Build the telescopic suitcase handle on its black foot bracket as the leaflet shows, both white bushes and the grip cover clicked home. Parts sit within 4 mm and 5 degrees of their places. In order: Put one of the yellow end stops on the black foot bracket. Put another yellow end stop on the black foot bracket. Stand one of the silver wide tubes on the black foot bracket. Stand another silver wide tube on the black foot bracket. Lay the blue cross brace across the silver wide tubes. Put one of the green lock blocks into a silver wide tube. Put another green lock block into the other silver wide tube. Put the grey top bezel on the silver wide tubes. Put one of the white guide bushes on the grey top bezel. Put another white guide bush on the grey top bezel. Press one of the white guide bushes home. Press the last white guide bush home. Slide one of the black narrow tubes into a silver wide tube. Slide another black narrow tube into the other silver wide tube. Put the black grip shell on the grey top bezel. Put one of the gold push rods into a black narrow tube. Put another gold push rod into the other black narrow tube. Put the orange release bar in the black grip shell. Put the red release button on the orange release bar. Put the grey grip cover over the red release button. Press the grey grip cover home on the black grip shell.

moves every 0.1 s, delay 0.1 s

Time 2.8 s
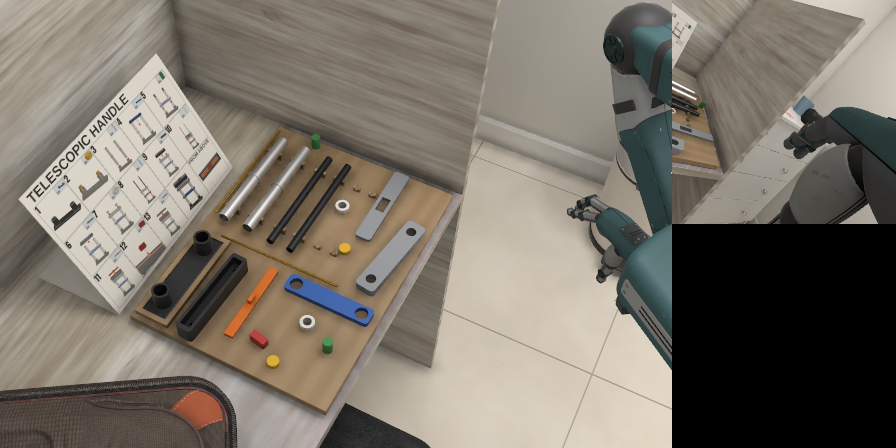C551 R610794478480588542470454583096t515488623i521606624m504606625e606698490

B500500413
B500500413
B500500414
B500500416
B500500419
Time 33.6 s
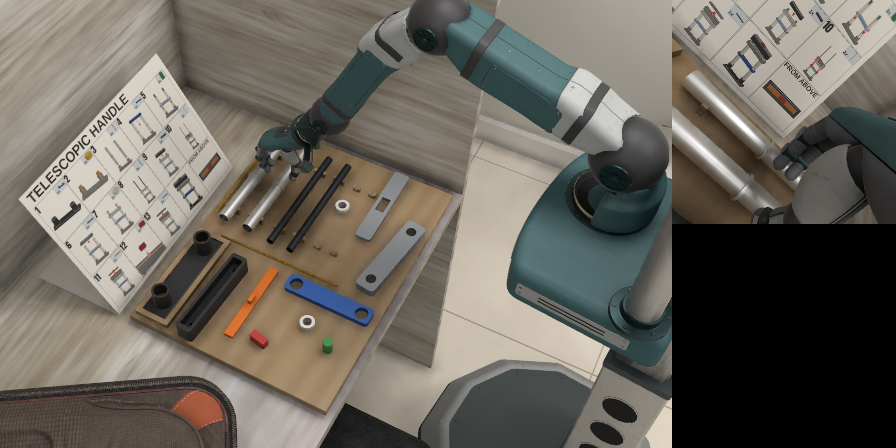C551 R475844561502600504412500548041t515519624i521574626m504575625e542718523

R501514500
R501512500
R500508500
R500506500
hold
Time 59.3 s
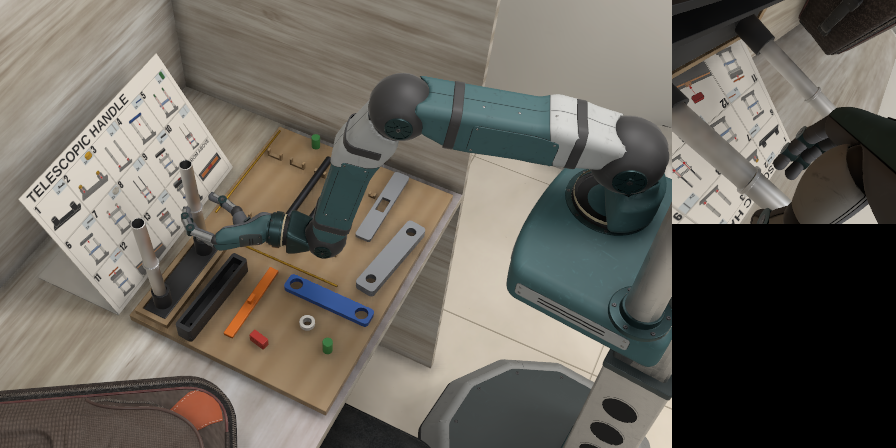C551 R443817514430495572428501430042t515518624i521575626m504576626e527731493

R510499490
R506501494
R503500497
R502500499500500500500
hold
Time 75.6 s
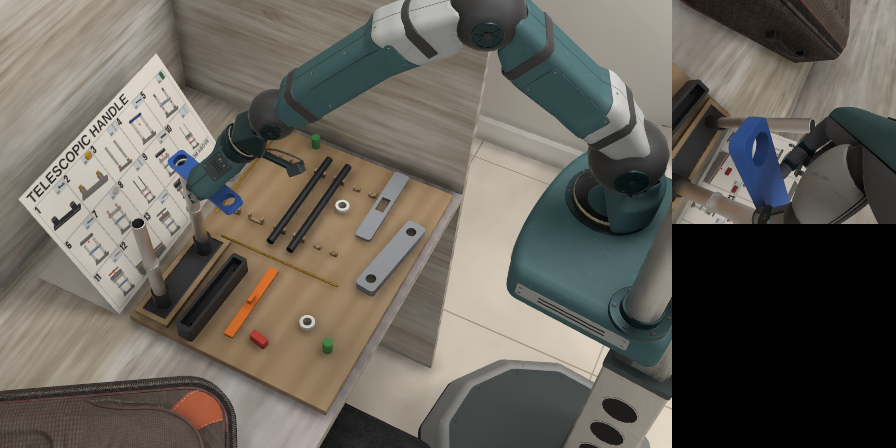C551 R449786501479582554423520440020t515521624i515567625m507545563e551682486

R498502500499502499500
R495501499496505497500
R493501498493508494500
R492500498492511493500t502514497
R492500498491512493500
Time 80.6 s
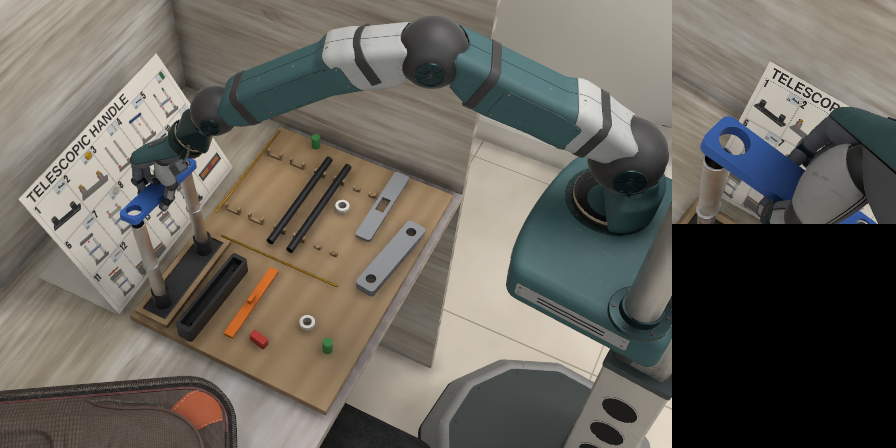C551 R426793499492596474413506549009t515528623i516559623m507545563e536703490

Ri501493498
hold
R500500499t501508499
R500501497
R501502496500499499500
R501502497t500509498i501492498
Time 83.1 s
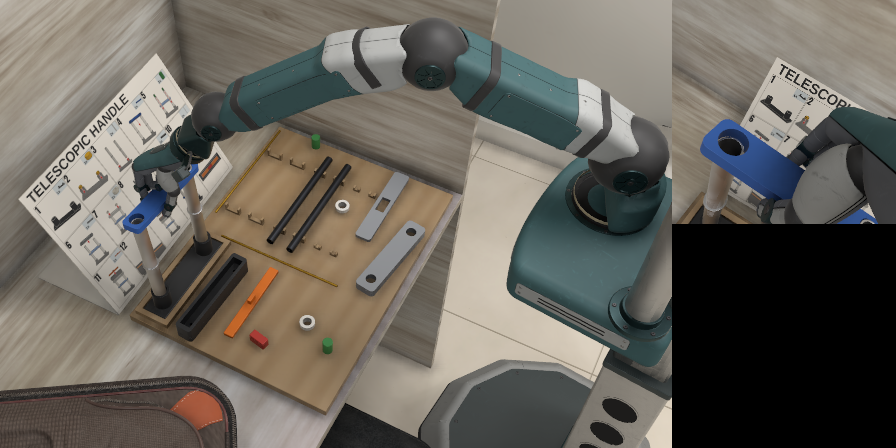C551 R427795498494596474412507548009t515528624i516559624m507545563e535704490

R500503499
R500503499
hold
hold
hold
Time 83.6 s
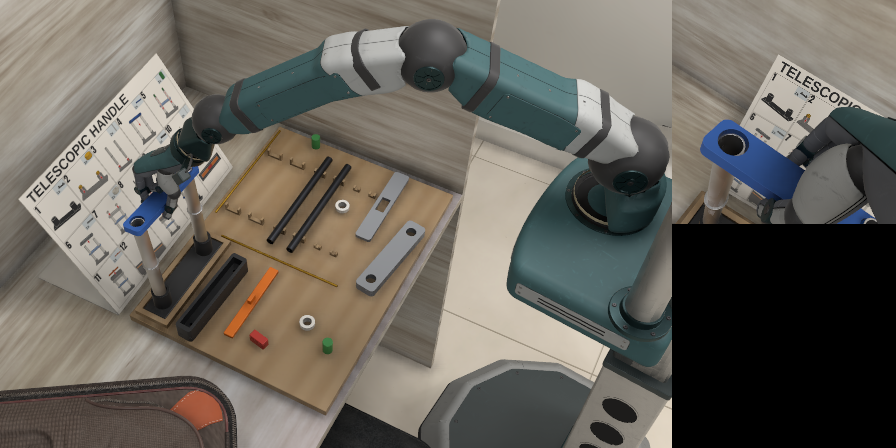C551 R427797498494596474412507548009t515528624i516559624m507545563e535705490

hold
R501503500500500501500
R501508500500500502500
R501515501500500503500
R501521501500500503500
R502526502500500503500
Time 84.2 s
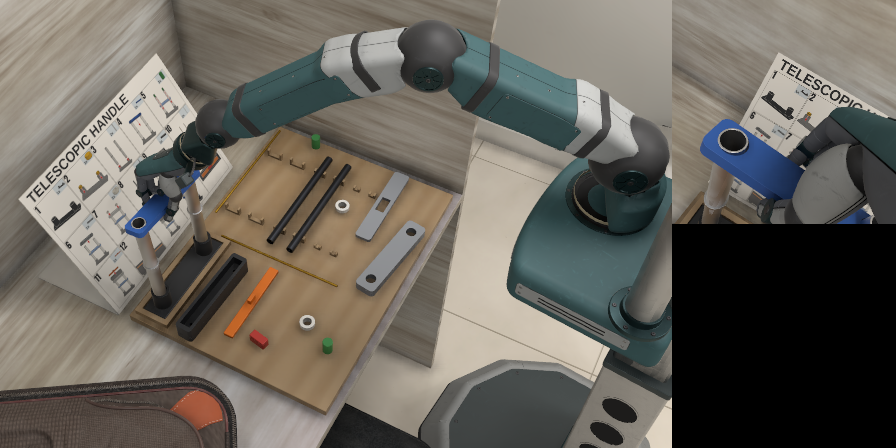C551 R427800498491596475412505548009t515528623i516559624m507545563e535705490

R502527502500500504500
R502527502t500510498i502491498
R501527502500500502500
R501527502
R502527501500500501500
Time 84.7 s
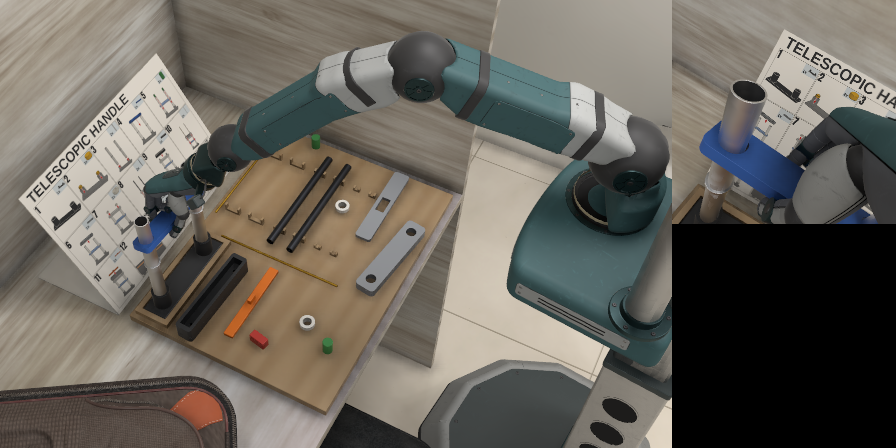C551 R428813499487596476412500548007t515529623i517557624m507545562e532711491

R502530499t501509498i500491497
R500523499
R500513499
R501508499t501507499i501493498
R501506498t500502499i500498499
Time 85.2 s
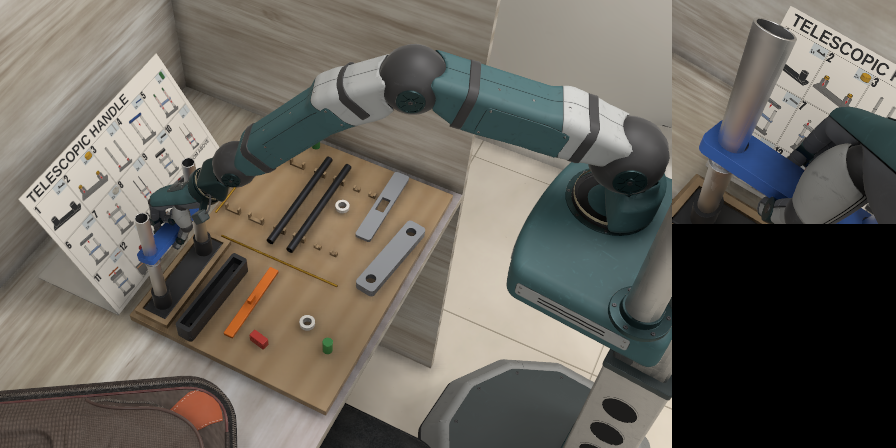C551 R428822500485596476412499548007t515529623i516557624m507545562e530717492

Rt500499500i500501500
Rt500497500i500503500
Rt500496500i500505500
Rt500483500i499522500m500499505
Rt501479500i500524500m500499506
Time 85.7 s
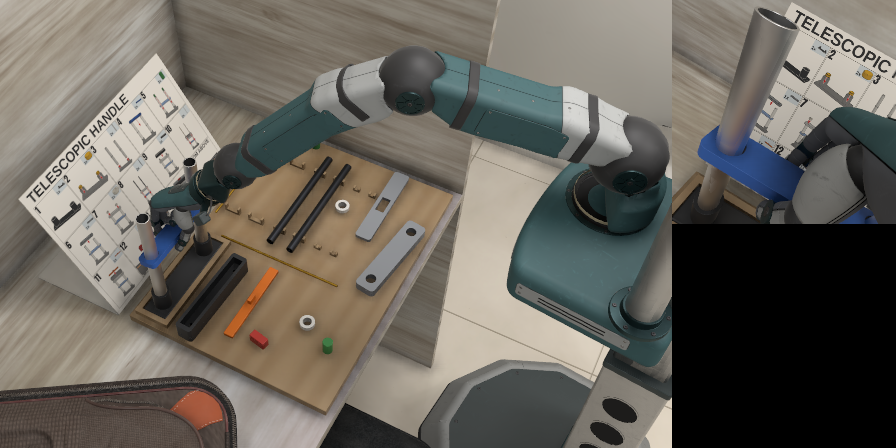C551 R428823500486596476412499548012t515526624i516561624m507545562e530718492

Rt501487501i500517501m500499511
Rt500497500m500500509
Rm499502509
R500503499500500499500m499501508
R500503499t500501500
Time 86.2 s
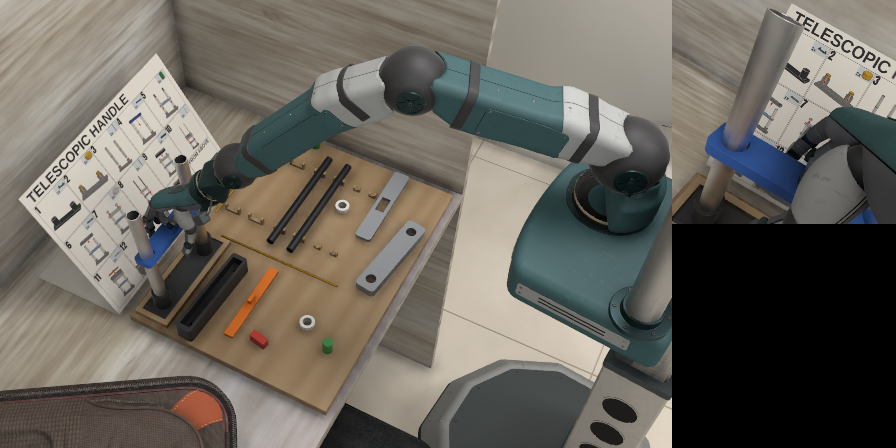C551 R428823500485596476412499548038t515510624i516583625m506543573e530718492

Ri499500500m500501507
hold
Rm500502505
hold
Rm500501504
R501504497
R502502497m500501503
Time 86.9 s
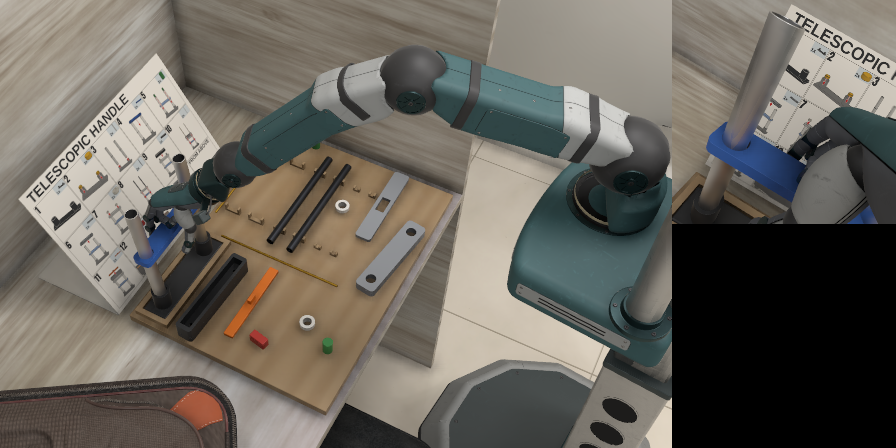C551 R428822500486596476412499548037t515511624i515583625m506543576e530717492

R503500496
R503499496
R503496496m500501501
R503493497
R501489498m500500498
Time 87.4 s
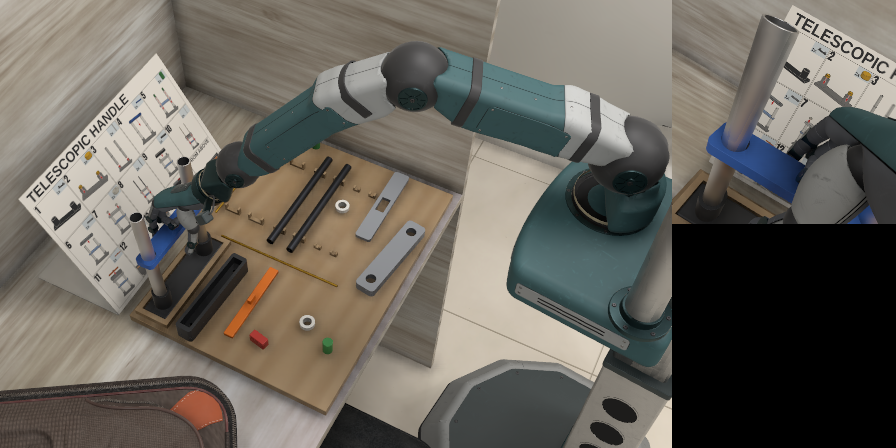C551 R430821499486596476412499548038t515511624i515583625m506544578e531715491

R501487499m500499497
R499483500m500499497
R498479501500500500500
R499479501
R500482500
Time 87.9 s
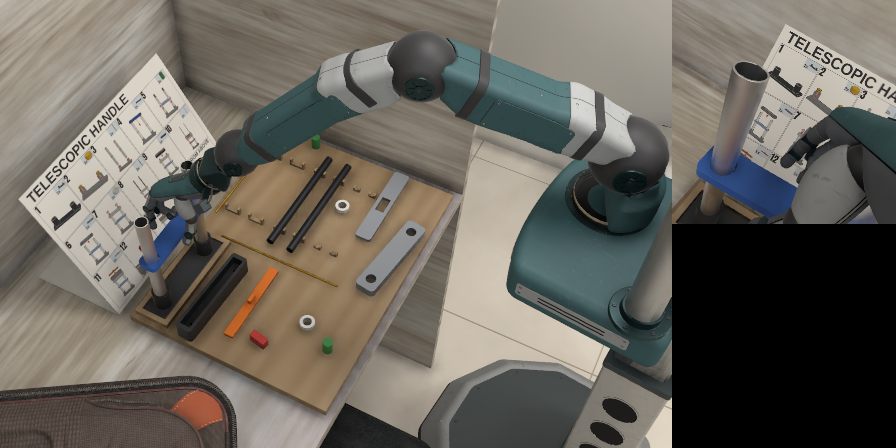C551 R430813499486596476412499548037t515511624i515583625m506543575e533710491

R500490500
hold
hold
hold
hold
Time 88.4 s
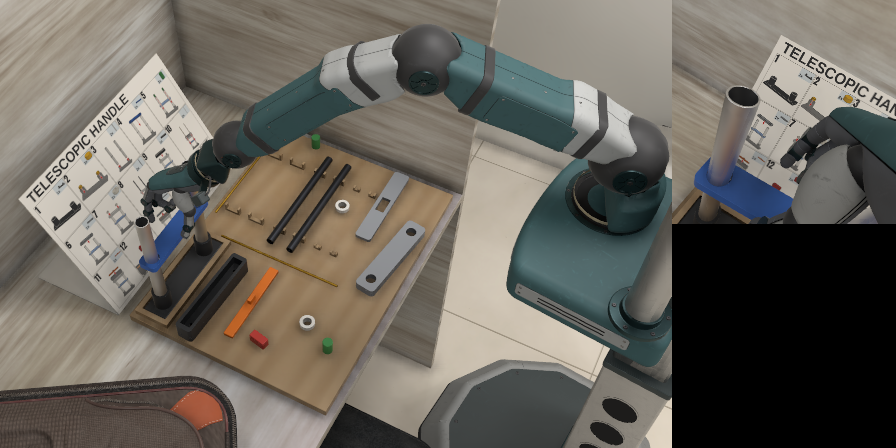C551 R429809499486596476412499548037t515511624i515583625m506543575e534707491

hold
hold
hold
Rt500498501i501503501m500500504
Rt500491501i503511501m499502520
Rt500483500i505516500m498523541
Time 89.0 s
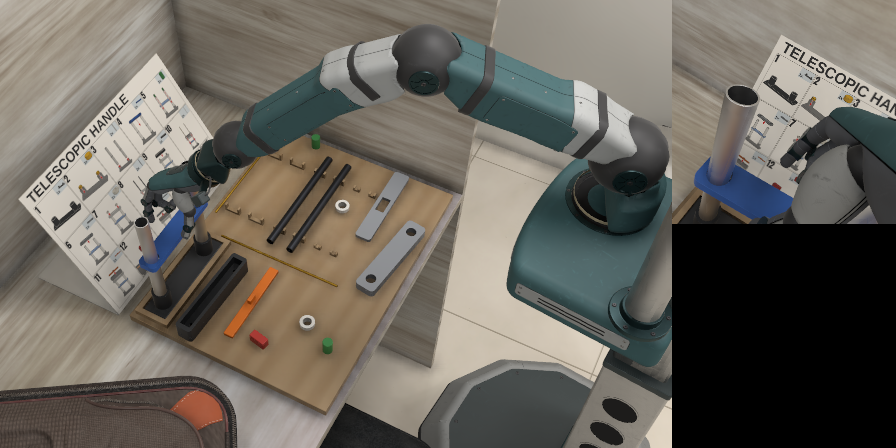C551 R430809499486596476412499548039t515510624i515585626m506543577e534707491

Rt500480499i505518498m498555545
Rt500485498i504513498m499554530
Rm500537511
Rm500519500
hold
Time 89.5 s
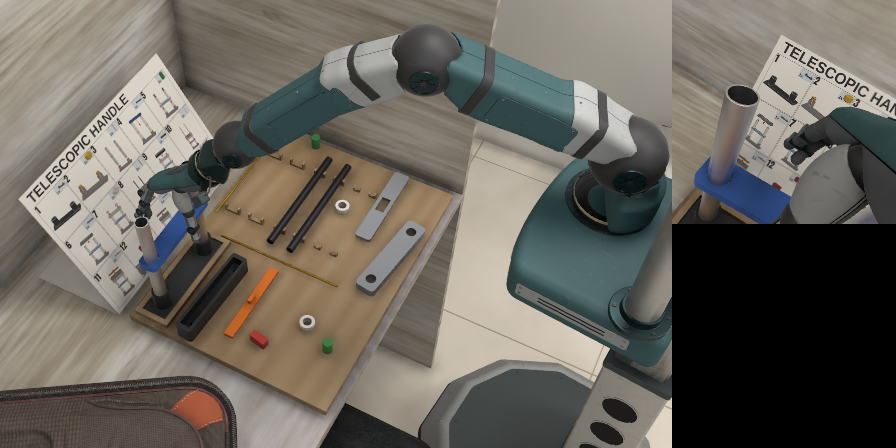C551 R429809499486596476412499548096t515488623i521605624m504599626e534707491

hold
hold
R505500497501499500500t500510502i500495501m500494500
R511500493502497500500t500516501i500488501m500488500
R520499487503494500500m500488500
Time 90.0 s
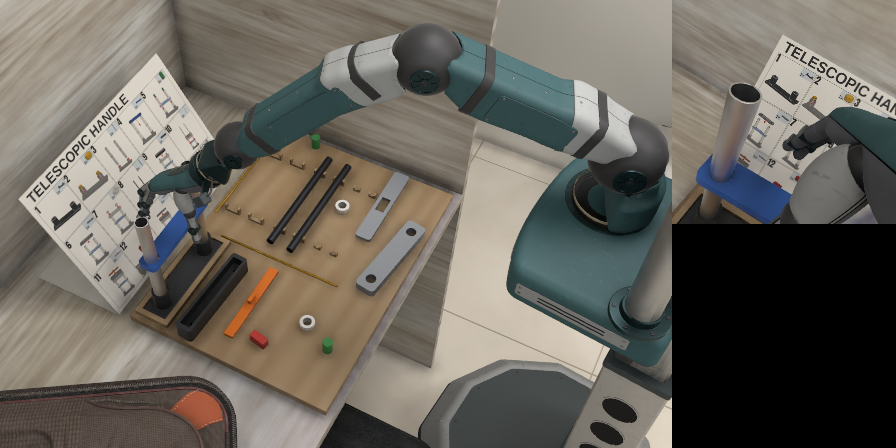C551 R431809498487596476412499547094t515493624i521601626m504603625e534707491

R529500482505492500500t500510500i500493499m500488500
R537503477506490500500t500511500i500493499m500488500
R542507475506489500500t500514500i500490500m500488500
R543513475506489499500t500512500i500489500m500488500
R543519475505490499500t500510500i500489500m500488500
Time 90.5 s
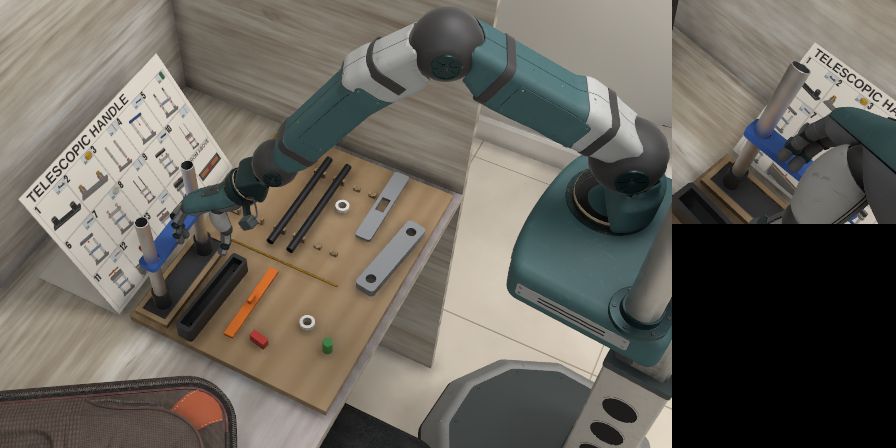C551 R448811489489598484405495532056t515513625i521585626m504583625e539697487

R542523476504491499500t500503500i500489500m500493500
R542524477504492499500t500502500i500495500m500495500
R541524478504491498500t500502500i500495500m500497500
R542525478504491498500t500500499m500499500
R542525477504491498500t500505499i500494499m500498499
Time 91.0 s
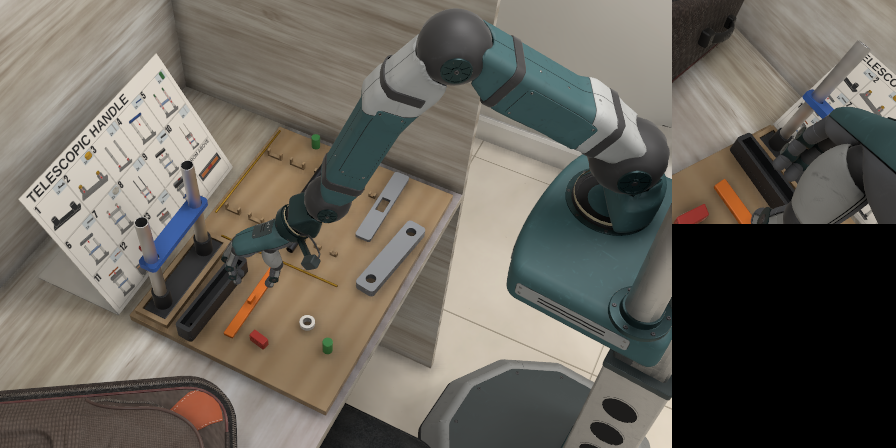C551 R467822479492599489402494518039t515519625i521574626m504573625e541693482

R542525478504490497500t500502500i500498500m500499500
R542524478504490497500t501507499i500496499m500497499
R542524479504490497500t500501500i500501500m500499500
R539523481504490497500t500499500i500502500
R533519483503491498500m500501501
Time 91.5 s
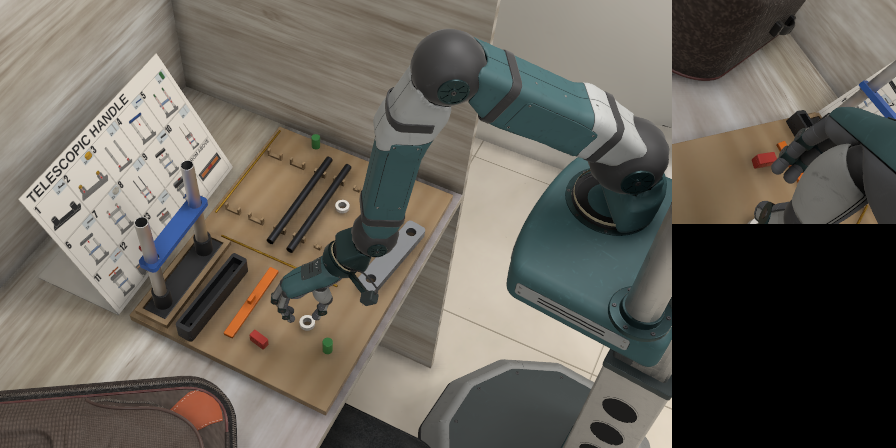C551 R491835467498600496400498498030t515525624i521569625m504571625e539697475

R523514487502494499500
R515508492501496499500
R507504496501498499500
hold
R500500499
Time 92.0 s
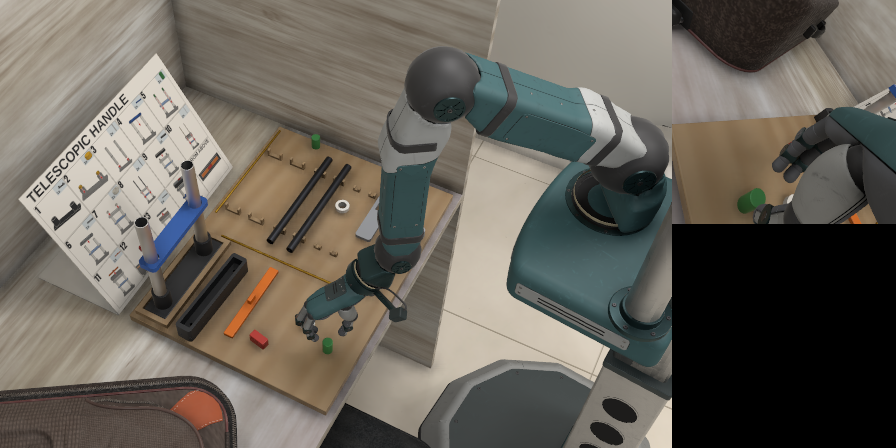C551 R500841463500600500401500489034t515522624i521571625m504572626e537700471

hold
R500501500
R500504500
R500509500
R499513499
R499516499
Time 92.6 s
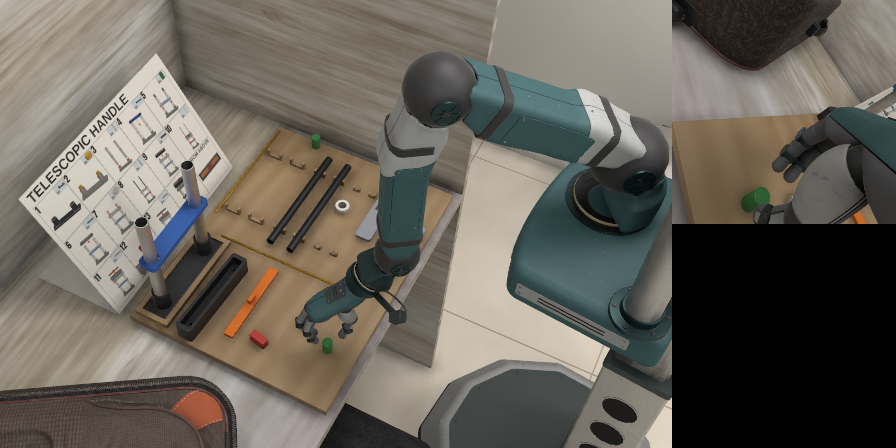C551 R500843463500600499401500489034t515522624i521571625m504572626e536702471

R499515500
R501513500
R500509500
R500505500
R500502500
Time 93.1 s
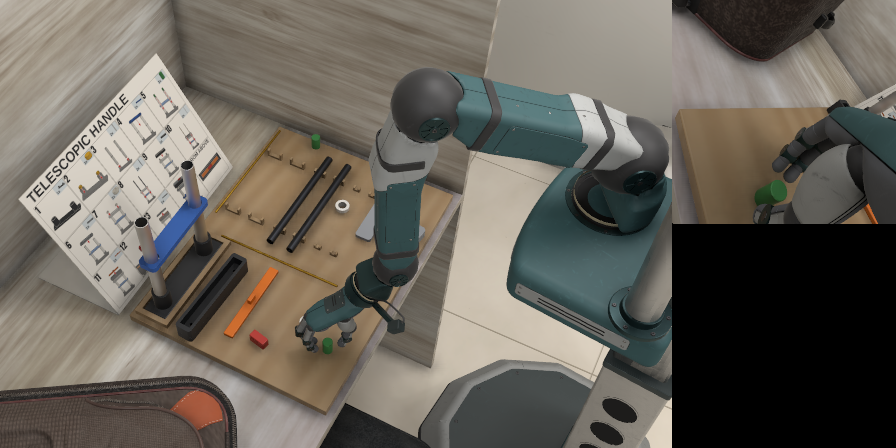C551 R499849463500600499401500489034t515522624i521571625m504572626e533709470

hold
Rt500504500i500495500m500494499
hold
Rt500504500i500495500m500495500
Rt500503500i500495500m500496500
Rt500503500i500495500m500496500
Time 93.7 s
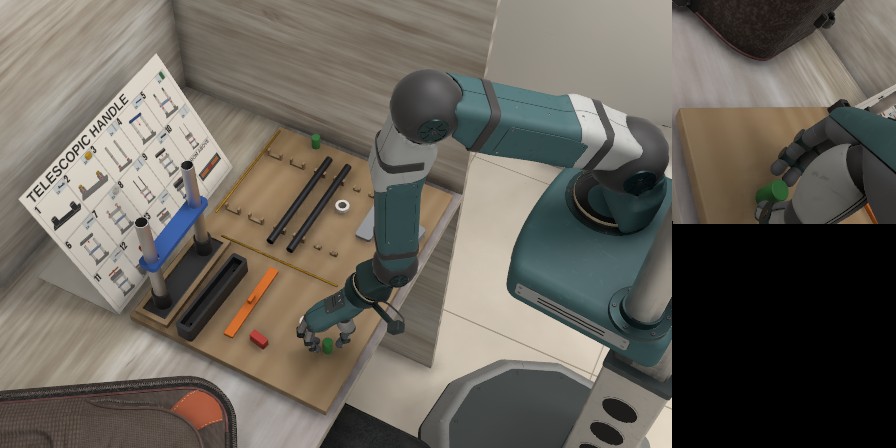C551 R500850463500600499401500489026t515526624i521567625m504566625e533709470

Rt500503500i500495500m500495500
Rt500503500i500495500m500495500
Rt500503500i500495500m500496500
Rt500504500i500495500m500495500
Rt500499500i500495500m500495500
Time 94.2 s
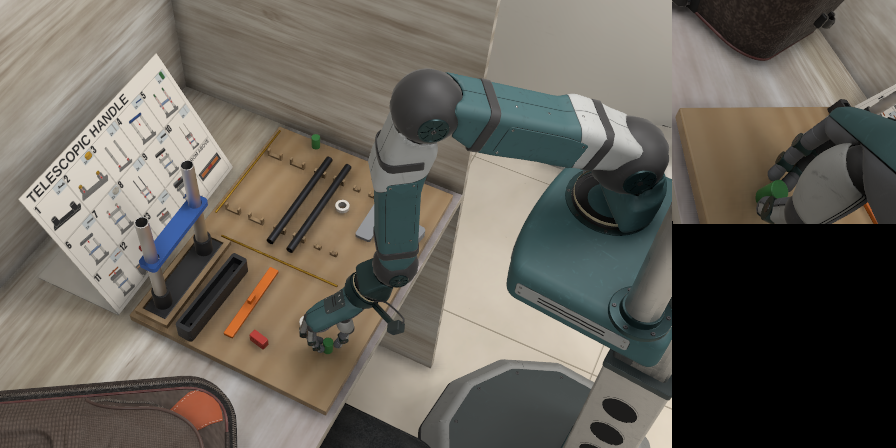C551 R500850463500600499401500489015t516530624i521560626m504560625e533709470

Rt500502499i500498499m500500499
Rt500507498i500496498m500499499
Rt501514496i500495497m500499498
Rt501514496i499493497m500497498
Rt501508499i499496499m500497499
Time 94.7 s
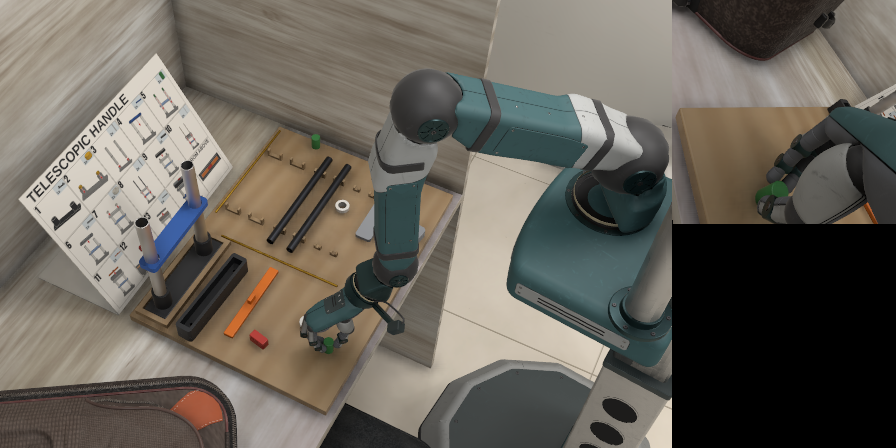C551 R500850463500600499401500489012t515531624i521557625m504559625e533709470

Rt500506499m500496499
Ri500495499
hold
hold
R500497500
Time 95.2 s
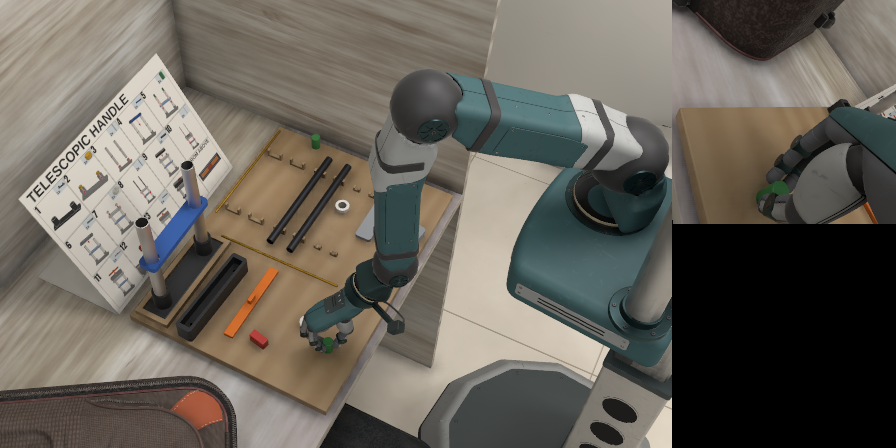C551 R500850463500600499401500489011t515532624i521556625m504559625e533709470

R499493501
R496485502
R490478504500501500500
R481471508500502499500
R473466511501503499500
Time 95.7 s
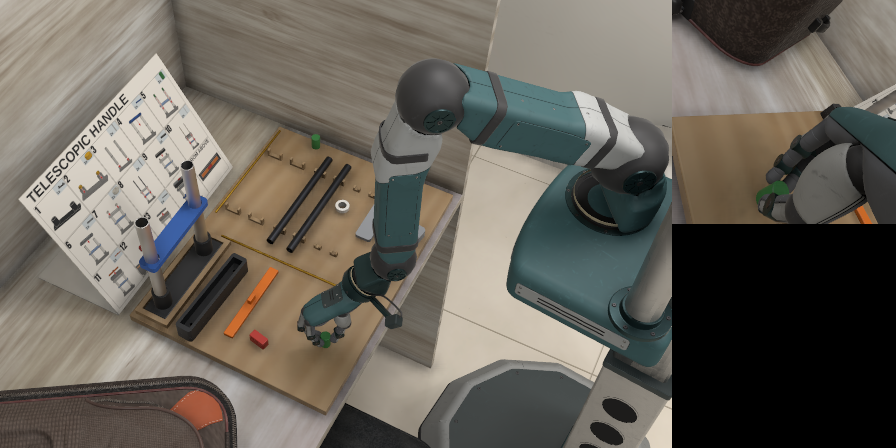C551 R498844463500600500401500490011t515532624i521556625m504559625e535704471

R466463514501503499500
R463463515501503499500
R461462516501503499500
R462462516501503499500
R462462516500503499500
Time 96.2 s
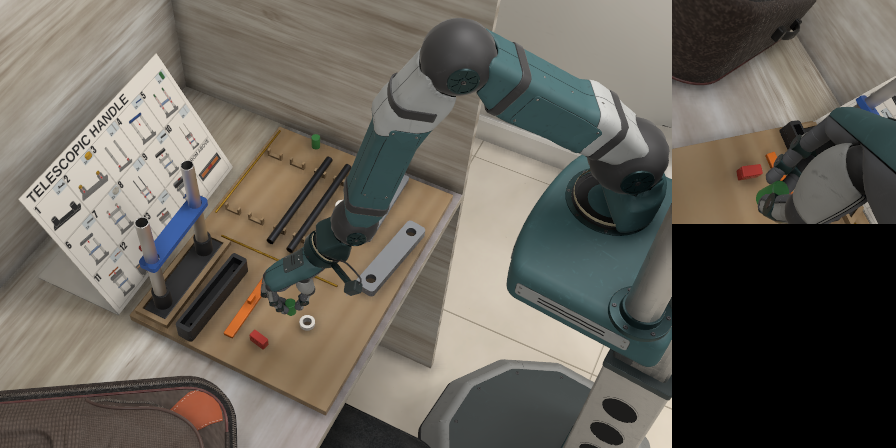C551 R483828469502600501400502494011t515532624i521556625m504559625e542692476

R461462517500503499500
R461462516500503499500
R461462516500503499500
R461462516500503499500
R461463516500503498500
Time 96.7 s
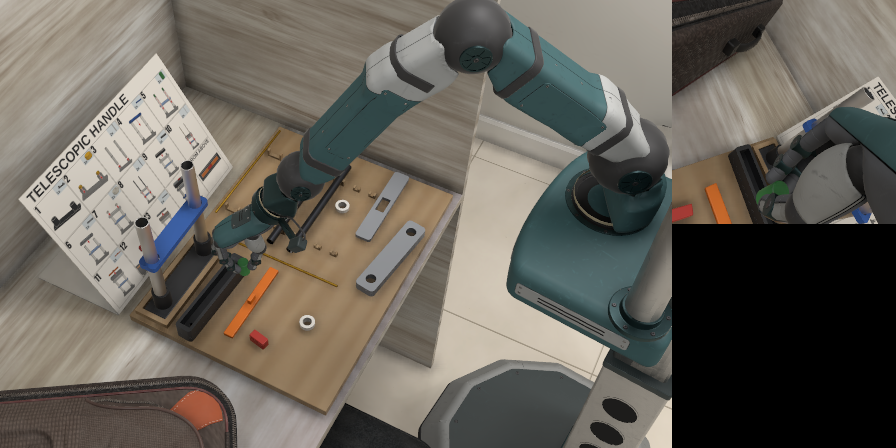C551 R461807478504600501400504500011t515532624i521556625m504559625e546687480

R461463516
R460463516500502499500
R460465515500503499500
R460469514
R461476511499502500500
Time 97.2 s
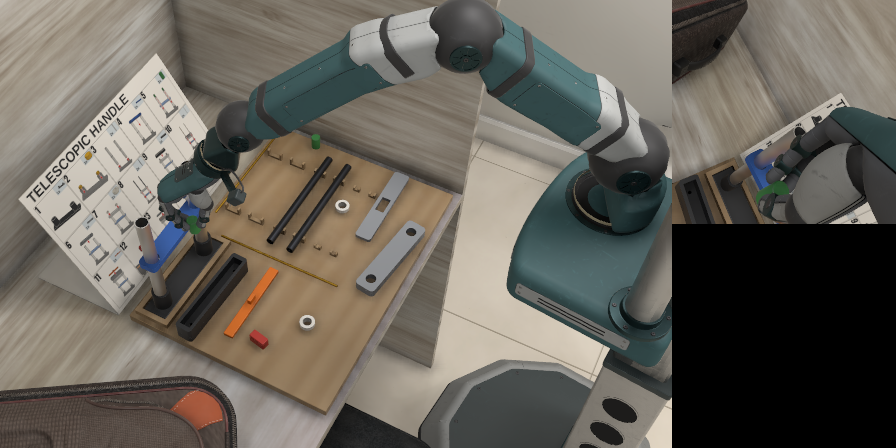C551 R441788486507600500400507505011t515532624i521556625m504559625e543691483

R465485507499502500500
R473493503499502500500
R483499501
R492500500
hold
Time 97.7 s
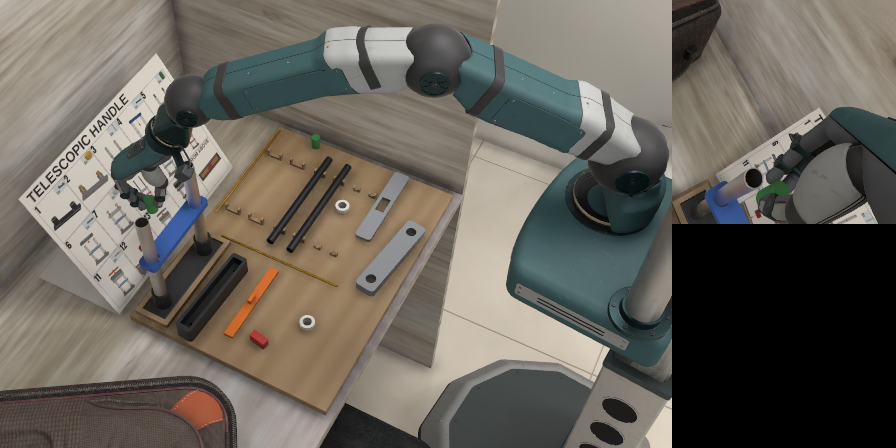C551 R426781489509600499401509508011t515532624i521556625m504559625e535703485

hold
R500500500
R499500500
R496502497499501497500
R492504494498501494500
R490508492498501492500
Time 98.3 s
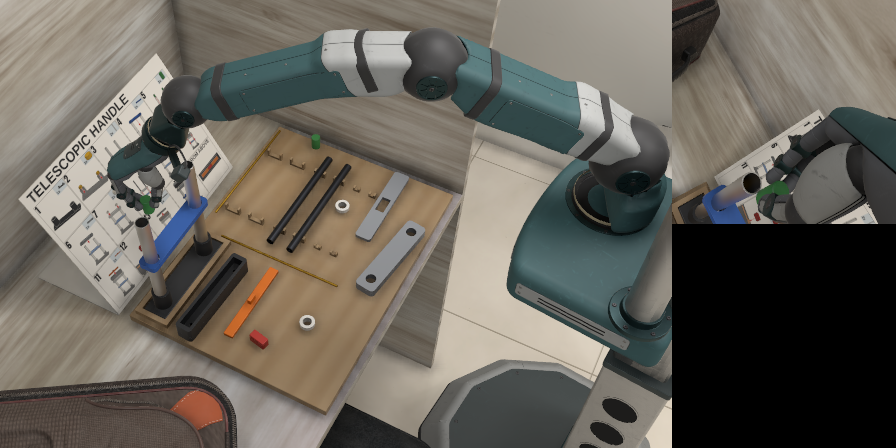C551 R425781488509600498401509508011t515532624i521556625m504559625e534705485

R490508492499501493500
R493507495499501496500
R496505498
R498504500500500502500i499496498m501496498
R500503500500500505500
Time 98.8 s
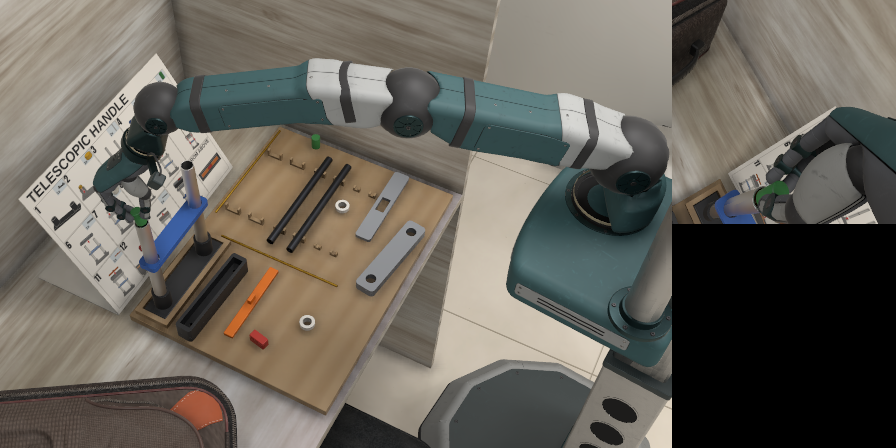C551 R421785485519598496402519509011t515532624i521556625m504559625e528721484

R503504500500500508500
R506505500500500511500
R506505500500500510500
R505504500500500508500
R502503500500500505500
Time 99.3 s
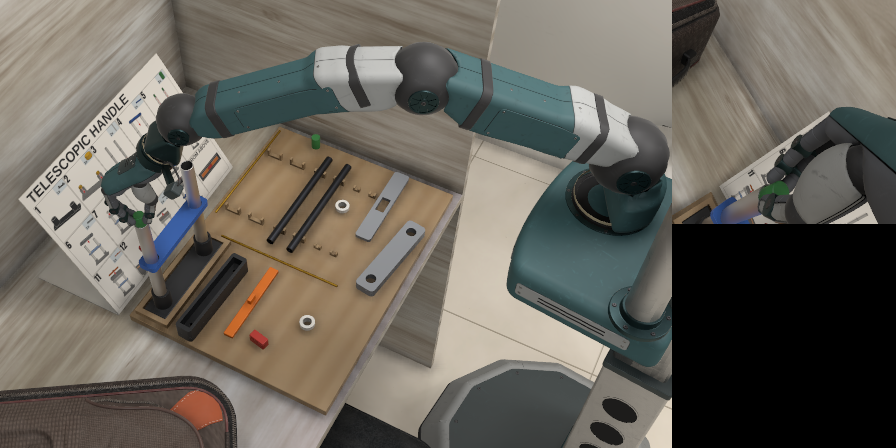C551 R422787485505600496401505510011t515531624i521556625m504559625e533708484

hold
hold
hold
Rt500504499i500498500m500498499
Rt500499500i500499500m500499500
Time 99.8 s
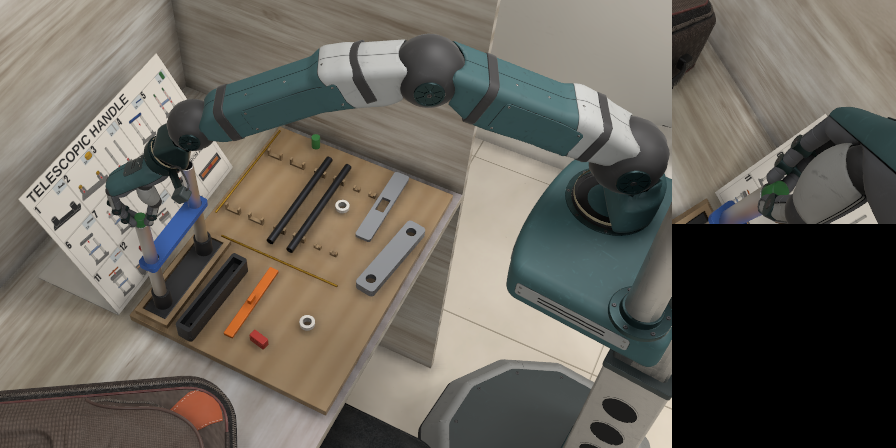C551 R422788485501600497400501510011t515531624i521556625m504559625e534706483

Rt500498500i500502500m500502500
Rt500496500i500504500m500504500
Rt500492500i500512500m500511500
Ri500512500
Rt500497500i500508500m500506500
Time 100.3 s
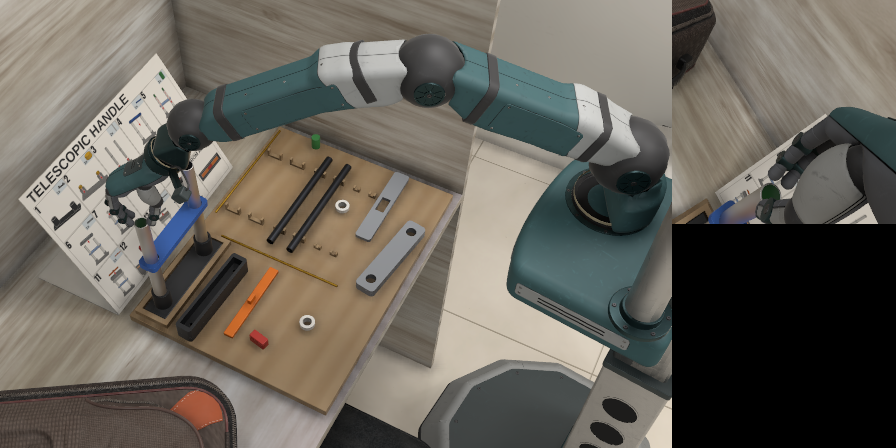C551 R422788485501600497400501510025t515525624i521564625m504566625e534706483

hold
R500498500
R500495500
R502491502t500498500i500503500m500502500
R505487506500501500500
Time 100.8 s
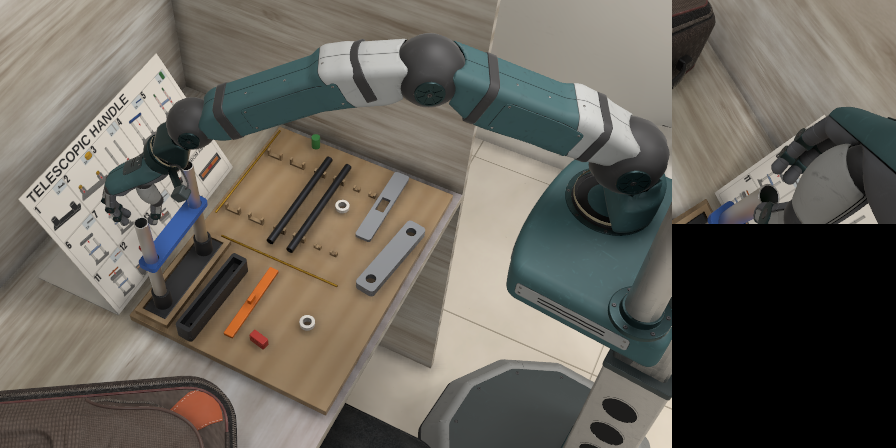C551 R422787485501600497400501510031t515524624i521569625m504570625e534705483

R511486514500502500500
R519488524500503500500
R527492534501505501500
R533497542501506501500
R536501546501507501500
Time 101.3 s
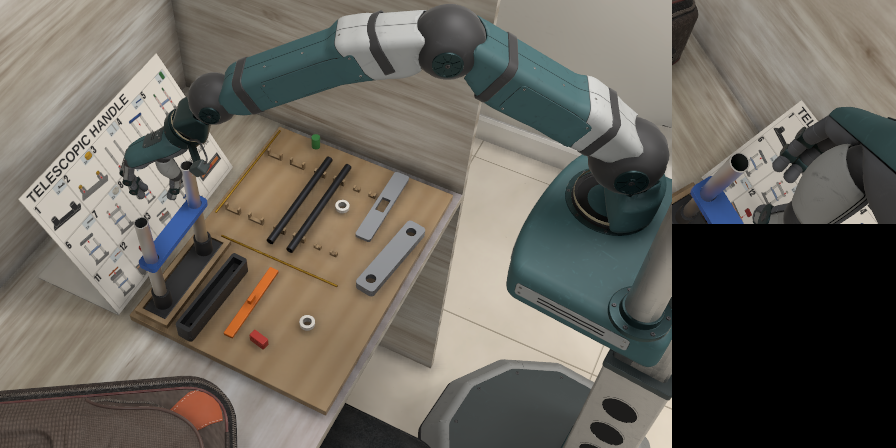C551 R431781496499600497401499515035t515522624i521572625m504572625e540696487

R536503547501507501500
R536506547501507501500
R534511546501508500500
R532518546501508499500
R529525545501508499500
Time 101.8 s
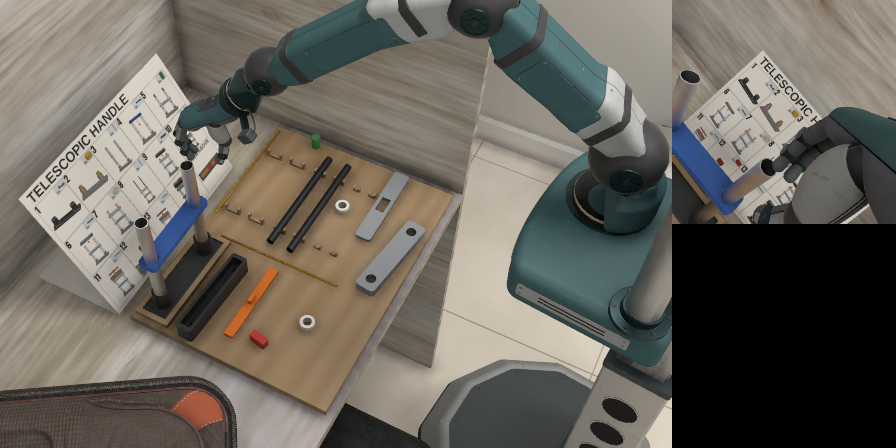C551 R449784519497600499404497528035t515522624i521572625m504572625e550685495

R528530544500508499500
R528531544500508499500
R528531544500508499500
R528533544501508499500
R526534543501507499500
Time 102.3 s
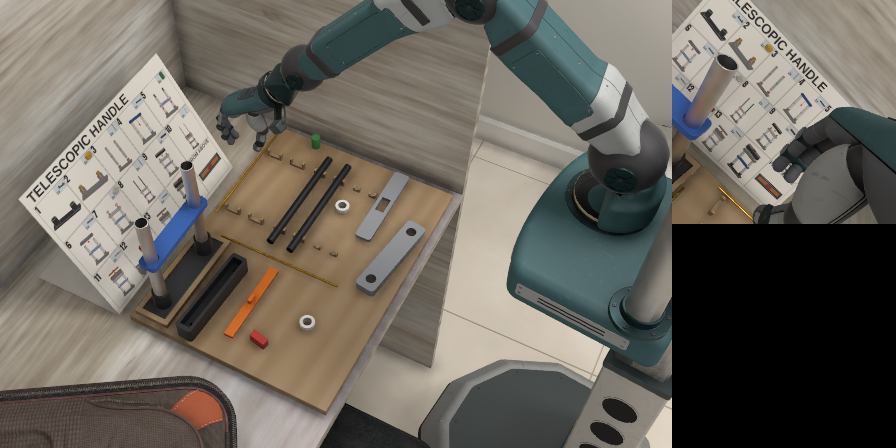C551 R463800541498600500409499542035t515522624i521572625m504572625e551687505

R526534542501507499500
R526534542501507499500
R526535542501507499500
R525535542501506499500
R525536542502506499500
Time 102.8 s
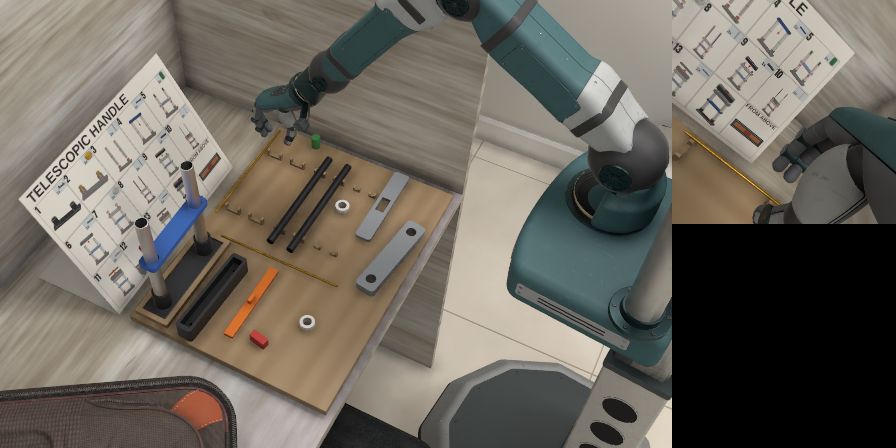C551 R476818561500600501415500553035t515522624i521572625m504572625e550696517

R525536542502506499500
R526535542501506499500
R524533540501506499500
R522530536501505499500
R517523528501504499500
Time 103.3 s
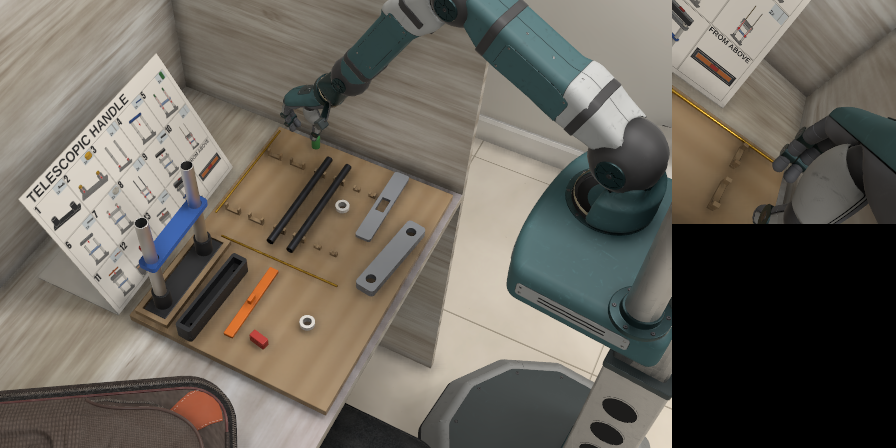C551 R487834580503600503421501561035t515522624i521572625m504572625e551710530

R512515519501503500500
R508508511
R504503505
hold
R500500500500500500500
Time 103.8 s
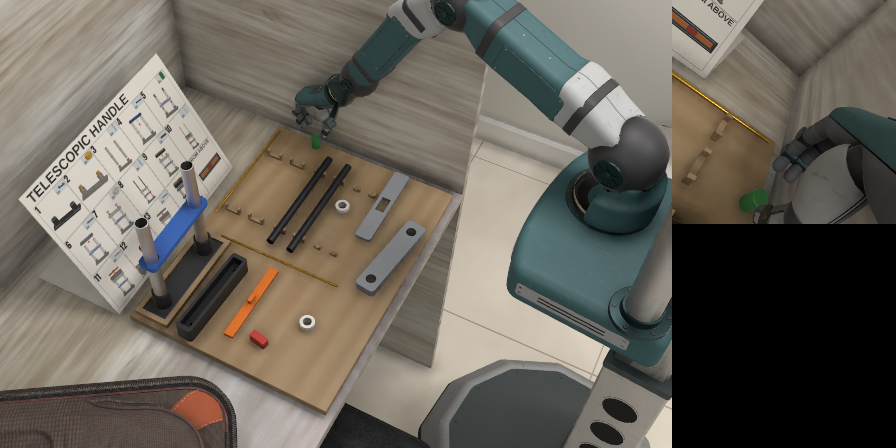C551 R493841589503600504424500564035t515522624i521572625m504572625e552717536

hold
R500502500
R500506501
R500511501
R500514501
R500514501
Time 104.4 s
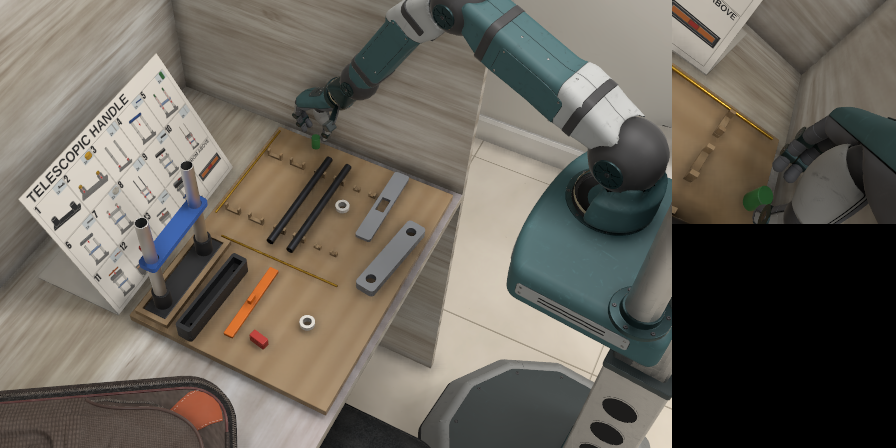C551 R493844589504600504424501564035t515522624i521572625m504572625e552719536

R501513501
R501510501
R500507501
hold
R500501500
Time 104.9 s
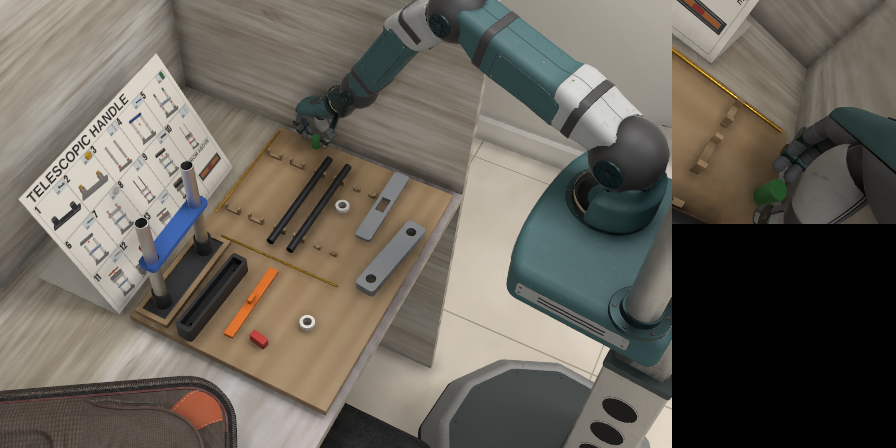C551 R493849590504600504424500565035t515522624i521572625m504572625e551724537

hold
Rt500505500i500496500m500495500
hold
Rt500505500i500496500m500495500
Rt500504500i500496500m500495500
Rt500504500i500496500m500495500
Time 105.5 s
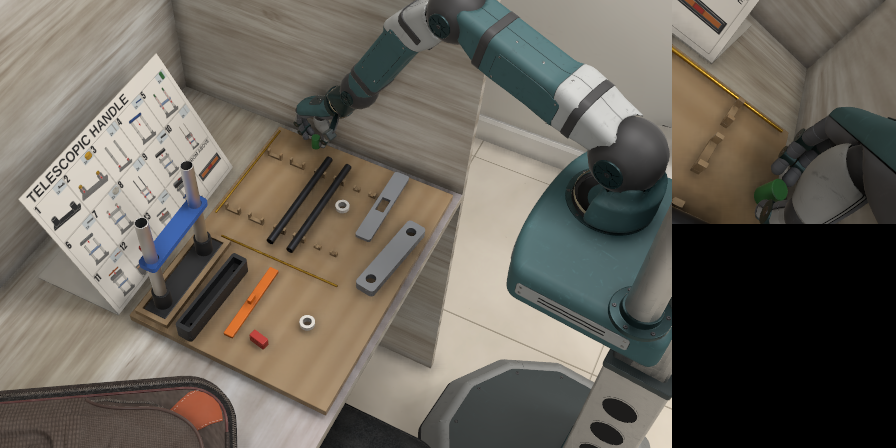C551 R493850590504600504424500565025t515527624i521568625m504566625e551724537

Ri500496500m500495500
Rt500504500i500496500m500495500
Rt500504500i500496500m500495500
Ri500496500m500495500
Rt500499500i500496500m500500499
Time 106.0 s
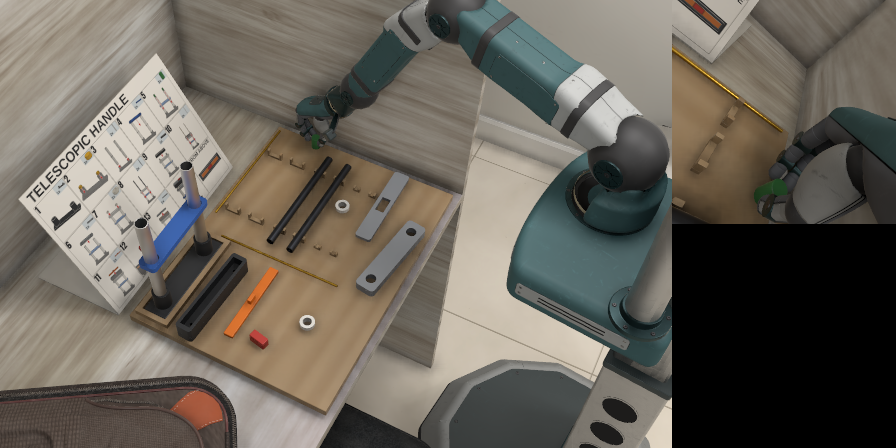C551 R493850590504600504424500565015t515531624i521562625m504560626e551724537

Ri500496500m500500499
Ri500495500
Rt500506499i500499500m500497500
Rt501511497i500497498m500496499
Rt500509498i500499499m500497499
